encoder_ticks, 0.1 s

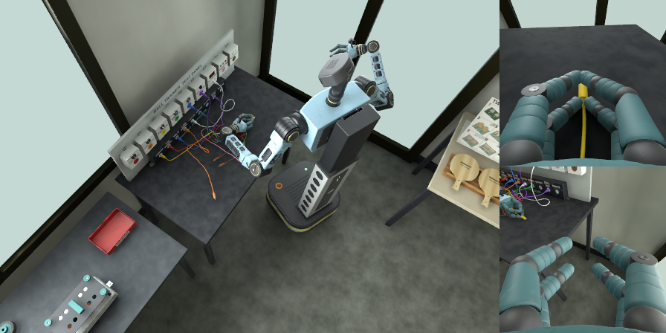R joints -19 39 48 118 105 -84 40, 404 -358 254, 58 70 -42, 77 -64 0, 22, tips 19 -19 131, 19 19 131, -19 19 131, -19 -19 131. L joints -8 29 4 90 102 -77 -2, 418 195 27, 24 -92 -31, -97 -25 0, 0, tips 19 3 130, 19 -7 131, -19 -7 131, -19 9 131. Torso joints 663. Base. Camera -544 887 1731, 37 -27 -89, -55 -84 3
1830,2495,2589,3393,3247,1094,2507,22,19,-19,131,19,19,131,-19,19,131,-19,-19,131,1962,2374,2088,3072,3206,1168,2026,0,19,3,130,19,-7,131,-19,-7,131,-19,9,131,663,0,0,2048

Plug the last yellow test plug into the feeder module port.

1831,2495,2588,3393,3247,1094,2507,22,19,-19,131,19,19,131,-19,19,131,-19,-19,131,1957,2379,2093,3089,3206,1169,2040,0,19,-18,117,19,25,109,-19,25,108,-19,-25,108,663,0,0,2048
